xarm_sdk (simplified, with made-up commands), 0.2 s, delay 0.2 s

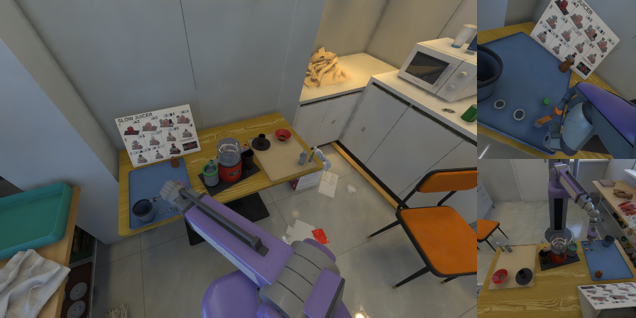R 596 251 816, -6 0 -100, 99 -11 -6, 10, tips 17 27 104, 17 68 105, 6 36 87, -9 32 79, -18 32 70. Base. Head -20 49. Camera 29 145 1672, 62 -23 -75, -35 -94 0
arm.set_servo_cartesian([596.3, 251.1, 816.4, -176.4, 0.1, 83.6])
arm.set_gripper_position(92)
arm.move_thumb(17.4, 26.9, 103.9)
arm.move_index(17.5, 67.9, 105.2)
arm.move_middle(6.3, 36.2, 87.0)
arm.move_ring(-8.6, 31.5, 78.6)
arm.move_little(-17.8, 32.1, 70.3)
base.move(0.0, 0.0, 0.0)
head.move(-20.2, 48.8)

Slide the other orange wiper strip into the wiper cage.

arm.set_servo_cartesian([596.5, 252.6, 802.8, -176.3, 0.1, 82.1])
arm.set_gripper_position(91)
arm.move_thumb(17.3, 26.7, 103.9)
arm.move_index(17.1, 68.0, 105.1)
arm.move_middle(5.8, 36.7, 86.6)
arm.move_ring(-8.6, 31.3, 77.7)
arm.move_little(-17.4, 32.6, 71.0)
base.move(0.0, -0.1, 0.0)
